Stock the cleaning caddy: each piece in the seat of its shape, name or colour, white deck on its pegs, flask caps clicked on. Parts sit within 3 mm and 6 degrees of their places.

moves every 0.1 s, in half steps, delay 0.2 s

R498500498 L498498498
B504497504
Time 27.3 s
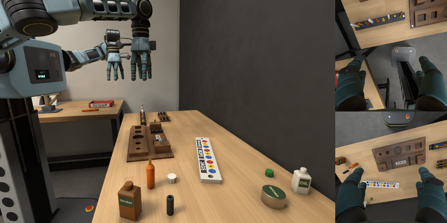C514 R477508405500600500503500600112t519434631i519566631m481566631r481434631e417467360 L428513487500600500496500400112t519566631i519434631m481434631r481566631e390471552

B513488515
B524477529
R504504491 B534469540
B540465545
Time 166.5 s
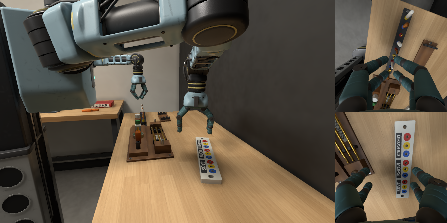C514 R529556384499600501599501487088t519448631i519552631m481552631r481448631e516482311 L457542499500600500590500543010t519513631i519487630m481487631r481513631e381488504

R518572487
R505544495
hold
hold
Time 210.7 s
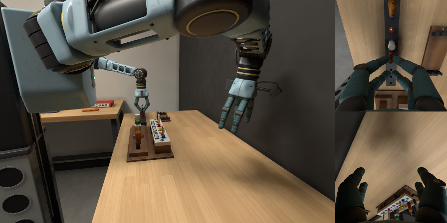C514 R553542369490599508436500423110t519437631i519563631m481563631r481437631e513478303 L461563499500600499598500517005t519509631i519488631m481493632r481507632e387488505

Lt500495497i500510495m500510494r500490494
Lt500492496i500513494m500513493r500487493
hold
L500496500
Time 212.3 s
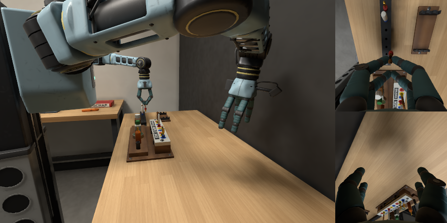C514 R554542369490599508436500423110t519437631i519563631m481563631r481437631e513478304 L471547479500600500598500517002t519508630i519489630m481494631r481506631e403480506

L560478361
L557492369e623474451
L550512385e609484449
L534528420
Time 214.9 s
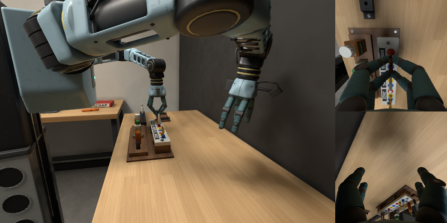C514 R554542368490599509436500423110t519437631i519563631m481563631r481437631e512478303 L488554443500600499598500517005t519509631i519488631m481493631r481507631e436477495

L491452516t500513500i500488500m500485500r500515500
L481444538t500509500i500493500
L465460576
L451482609
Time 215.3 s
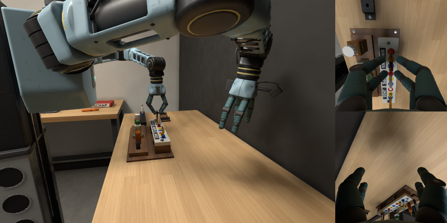C514 R554542368489599509436500423110t519437631i519563631m481563631r481437631e512478303 L488549444500600499598500517029t519522631i519477631m481480631r481520631e432475497

L441502633
L436510640e377524537
L435514642502500502500
L435514642
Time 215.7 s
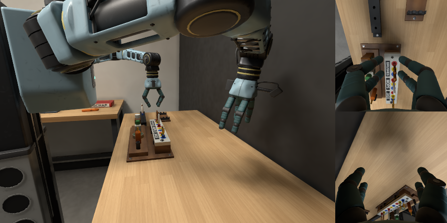C514 R554542368489599509436500423110t519437631i519563631m481563631r481437631e512478303 L480546462501600499598500517031t519523631i519476631m481477631r481523631e413478504

L435516642
L437516642
L439524631
L445530618
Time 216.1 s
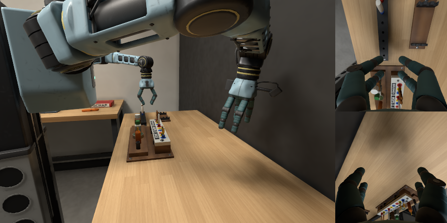C514 R553542369490599509436500423110t519437631i519563631m481563631r481437631e512478303 L468548489500600499598500517031t519523631i519476631m481477631r481523631e394484506

L459536585
L475536551
L488526523
L495514507
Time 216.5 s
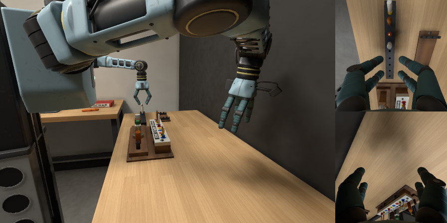C514 R553542369490599508436500423110t519437631i519563631m481563631r481437631e513478303 L461553504500600499598500517031t519523631i519476631m481477631r481523631e385488505

hold
hold
hold
hold
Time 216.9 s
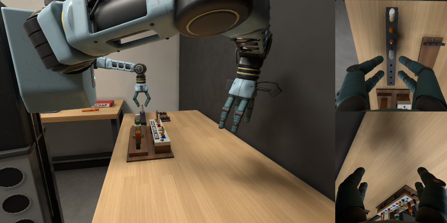C514 R553542369490599508436500423110t519437631i519563631m481563631r481437631e513478303 L460556506500600500598500517031t519523631i519476631m481477631r481523631e384488505

hold
L499498496
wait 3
L500510498t500495500i500504500m500505500r500495500
L500522498
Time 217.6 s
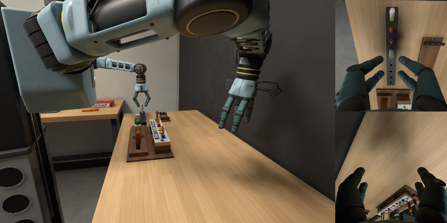C514 R553542369490599508436500423110t519437631i519563631m481563631r481437631e513478303 L460556506500600500598500517031t519523631i519476631m481477631r481523631e385488505

L500532498i500504500r500495500
L500534498t500495500i500504500m500505500r500495500
L498528498t500495500i500504500m500505500r500495500
L498518498i500504500m500505500r500495500
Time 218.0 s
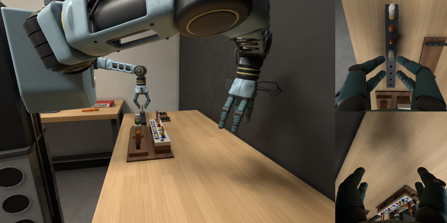C514 R553542369490599508436500423110t519437631i519563631m481563631r481437631e513478303 L460560506500600500598500517021t519518631i519481631m481482631r481518631e386489505

L498508498t500495500i500504500m500505500r500495500
Lt500495500i500504500m500505500r500495500
Lt500495500i500504500m500505500r500495500
Lt500497500i500501500m500505500r500495500
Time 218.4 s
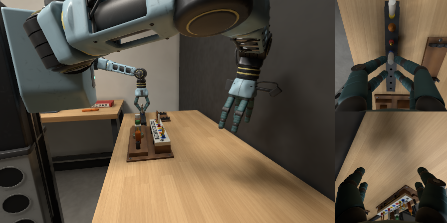C514 R553542369490599508436500423110t519437631i519563631m481563631r481437631e513478303 L460563506500600500598500517011t519512631i519485631m481487631r481513631e386489505

Lt500501500i500499500m500505500r500495500
Lm500505500r500495500
Lt500498500i500502500m500501500r500499500
Lt500494498i500507498m500504498r500496498
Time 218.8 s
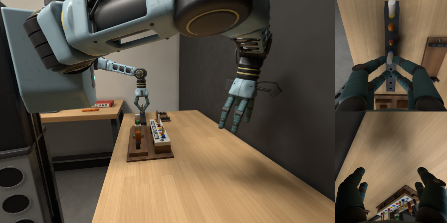C514 R553542369490599508436500423110t519437631i519563631m481563631r481437631e513478303 L460563506500600500598500517011t519512631i519484631m481493631r481507631e386489505

Lt500492497i500511496m500508495r500492495
Lt500495498i500508497m500506497r500494497
L498496498t500495498i500509497m500506497r500494497
L498492498
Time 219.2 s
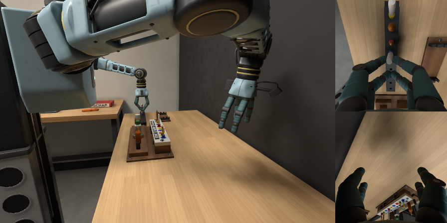C514 R553542369490599508436500423110t519437631i519563631m481563631r481437631e513478303 L460563506500600500598500517008t519509631i519485631m481494630r481506630e386489505

L498482498
L498472498t500494498i500509497m500506497r500493497
L498452498i500510497m500507497
L501434496
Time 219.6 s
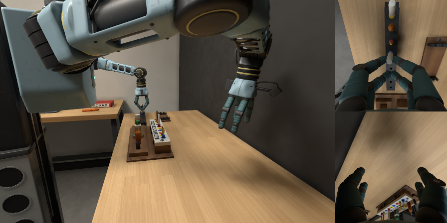C514 R553542369490599508436500423110t519437631i519563631m481563631r481437631e513478303 L460560506500600500598500517008t519509631i519486631m481494630r481506630e385489505

L506408479i500510496
L516396452t500493497i500512495m500509496r500491496e516476501
L527410416t500492497i500513495m500510496r500490496e538468505
L537436383t500491496i500514494m500511495r500489495e558462507
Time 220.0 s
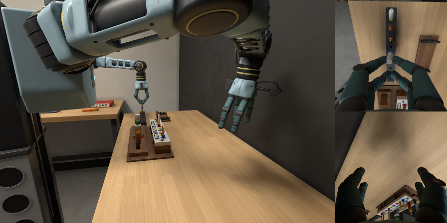C514 R553542369490599508436500423110t519437631i519563631m481563631r481437631e513478303 L461547503500600500598500518007t519509631i519486631m481494630r481506630e385487505

L545462361e578456506
L548476351e596454501
L547484349e610452492
L547484347e617452484
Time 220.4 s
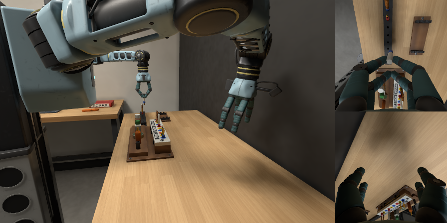C514 R553542369490599508436500423110t519437631i519563631m481563631r481437631e513478304 L469538482500600501598500517007t519509631i519486631m481494630r481506630e396480506

L547484347e625454473
L549484347e629456460
L549486347e632460445
L549486347e628464434
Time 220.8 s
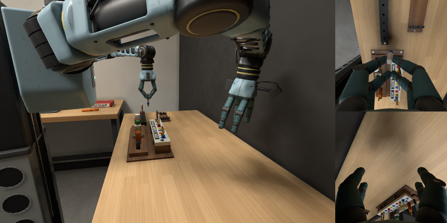C514 R553542369490599508436500423110t519437631i519563631m481563631r481437631e513478303 L478535457500600501598500517007t519509631i519486631m481494630r481506630e417472502

L549484347
L547486347
L547498349
L545516357
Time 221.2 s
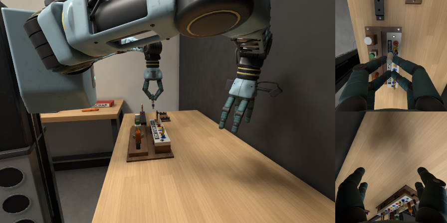C514 R554542368490599508436500423110t519437631i519563631m481563631r481437631e512479303 L487533432499600501598501517007t519509631i519486631m481494630r481506630e438466490

L534552388
L521584427
L508588464
L501570486
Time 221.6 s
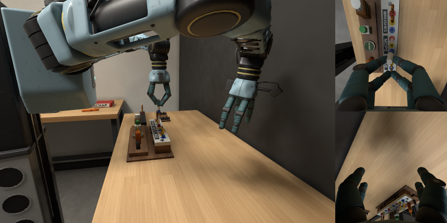C514 R554542368490599509436500423110t519437631i519563631m481563631r481437631e512479303 L494539412499600501598501517007t519509631i519486631m481494630r481506630e454468475

L497542496
hold
hold
L498500500500500498500
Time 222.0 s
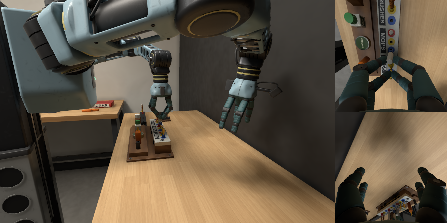C514 R554542368490599509436500423110t519437631i519563631m481563631r481437631e512478303 L494549410500600500598500517007t519509631i519486631m481494630r481506630e456472473

hold
hold
L498504500
L498508500
L498512500
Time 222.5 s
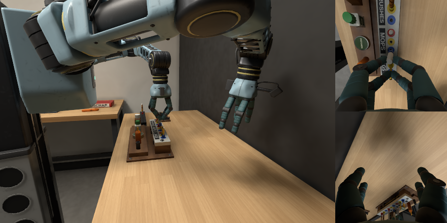C514 R554542368490599509436500423110t519437631i519563631m481563631r481437631e512479303 L494549410500600500598500517007t519509631i519486631m481494630r481506630e456472473

L498512500
L498510500
hold
L496504503
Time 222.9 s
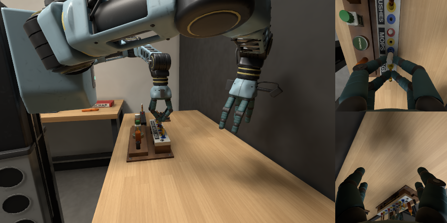C514 R554542368490599509436500423110t519437631i519563631m481563631r481437631e512479303 L494551410500600500598500517007t519509631i519486631m481494630r481506630e457473473

hold
hold
hold
L498498500
